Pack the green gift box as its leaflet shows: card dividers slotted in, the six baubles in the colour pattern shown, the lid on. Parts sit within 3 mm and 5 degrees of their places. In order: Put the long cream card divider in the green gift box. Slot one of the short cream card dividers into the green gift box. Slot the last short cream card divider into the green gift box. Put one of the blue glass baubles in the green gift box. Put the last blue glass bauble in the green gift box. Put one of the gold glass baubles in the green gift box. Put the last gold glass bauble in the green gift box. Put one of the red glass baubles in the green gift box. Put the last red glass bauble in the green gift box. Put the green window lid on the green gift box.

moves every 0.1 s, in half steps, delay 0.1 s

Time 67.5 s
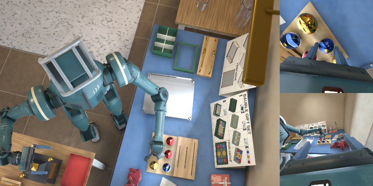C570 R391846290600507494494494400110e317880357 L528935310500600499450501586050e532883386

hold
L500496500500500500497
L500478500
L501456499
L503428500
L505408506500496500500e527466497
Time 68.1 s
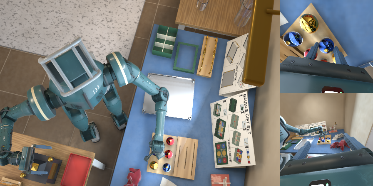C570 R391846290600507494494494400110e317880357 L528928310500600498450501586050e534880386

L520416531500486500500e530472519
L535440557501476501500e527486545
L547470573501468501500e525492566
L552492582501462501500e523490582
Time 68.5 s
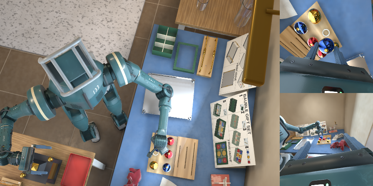C570 R391846290600507494494494400110e317880357 L533912319500600498439502579050e540876394

L552502585500462500500e520488587
L552502585500462500500
L549502585503462500500
L548502583503462500500
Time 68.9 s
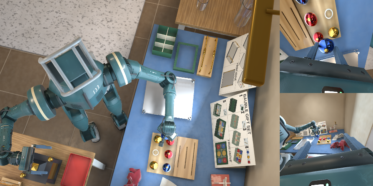C570 R391846290600507494494494400110e317880356 L545912337500600498419501559050e544872414

L547502585500464500500
L544502587500464500500e504452588
L539502586500464500500e499450582
L538502581500464500500e493450576
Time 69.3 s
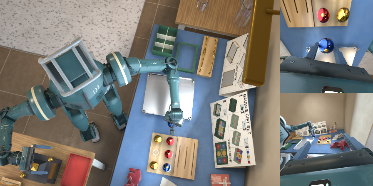C570 R391846290600507494494494400110e317880357 L554913355501600498406501534050e545862433

L535500581503464500500e481472571
L534502585503462500500e464502565
L532502587501462501500e451522563
L531502588500462500500
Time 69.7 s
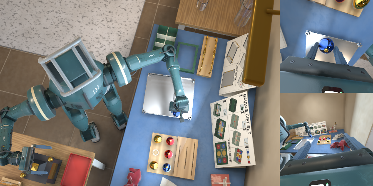C570 R391846290600507494494494400110e317880357 L562913373501600499400501507050e539860447

L528502591501462499500
L527504589503462500500
L524504589503462500500
L521504589503462500500
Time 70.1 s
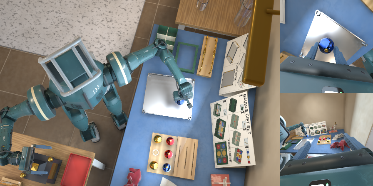C570 R391846290600507494494494400110e317880357 L568913392501600498402500479050e527865457

L518502589503462500500
L517502587501462499500
L515502589501464499500
L514502587500464500500
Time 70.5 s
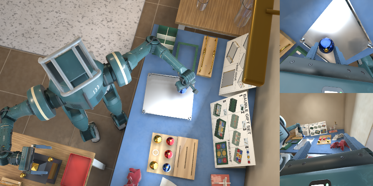C570 R391846290600507494494494400110e317880357 L572914411501600499412501452050e516868464

L511502587500462500500
L508502587503462500500
L507502588503462500500e465510512
L504502588500462500500
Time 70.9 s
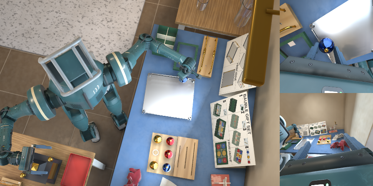C570 R391846290600507494494494400110e317880357 L575914430501600500429500429050e508869468

L501502588500464500500
L501500588501464499500
L498500588501462499500
L497500589501462499500
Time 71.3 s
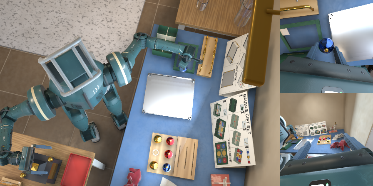C570 R391846290600507494494494400110e317880357 L575914449501600499452500412050e502870470

L494502589500462500500
L491502589500464500500
L490502590501464499500e486498505
L488500589501462499500e487498504
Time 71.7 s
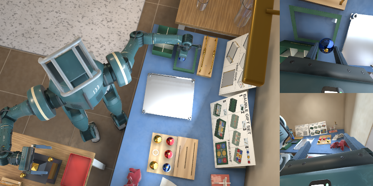C570 R391846290600507494494494400110e317880357 L574915468501600499478500402050e498869472

L486500588500462500500e491494505
L484500590501464501500e493492507
L481500590503464500500
L478500590501462499500
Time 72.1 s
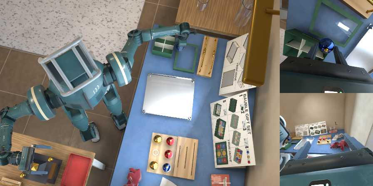C570 R391847290600507494494494400110e317880357 L571915488501600500506499400050e496867473

L477500591501462499500
L477500591501462499500
L476500589501464499500
L476502587501466499500e520488501
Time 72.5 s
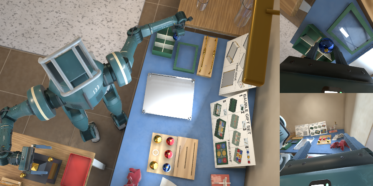C570 R391846290600507494494494400110e317880357 L566915508502600500534499406050e497862476

L481510566503472500500e524500494
L488522540501482501500e522504491
L496516520
hold
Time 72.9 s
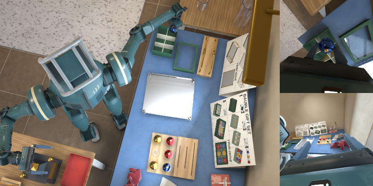C570 R391846290600507494494494400110e317880357 L562918520501600500551499414050e501862474

L500500500501500499500
hold
hold
hold
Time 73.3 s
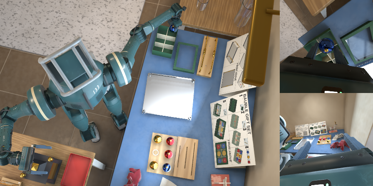C570 R391846290600507494494494400110e317880357 L562918520502600501551500414050e501863474

hold
hold
L502522496499500501500
L502544493497500503500
L503550494
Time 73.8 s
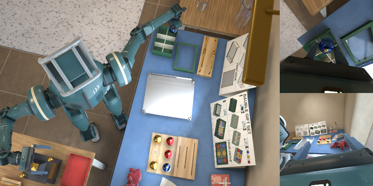C570 R391846290600507494494494400110e317880357 L562923519501600500551499414050e503864473

L501542499
L500524500
L499508501
L500500500
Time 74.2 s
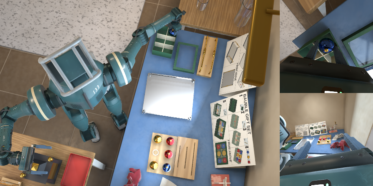C570 R391846290600507494494494400110e317880357 L562929519501600499551499414050e504865472

hold
hold
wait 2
L500510500501502501500
L500522500
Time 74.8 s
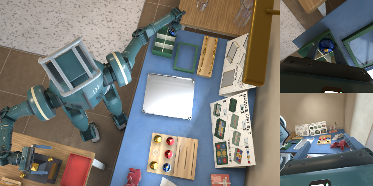C570 R391846290600507494494494400110e317880357 L562929519501600500551499414050e504865472

L501526499501502501500
L499526499
L500524500
L500522500
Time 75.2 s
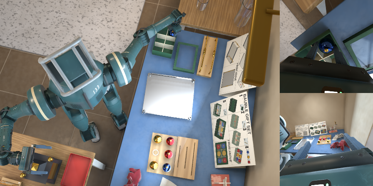C570 R391846290600507494494494400110e317880357 L562935519500600500550500413050e507866471

L500514500
L500506500500500500503
L500500500
L500496500
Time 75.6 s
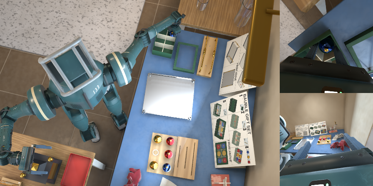C570 R391846290600507494494494400110e317880357 L562937519499600500549500413053e508866470

L500484500
L500470500
L500462500e490498507
L500456497
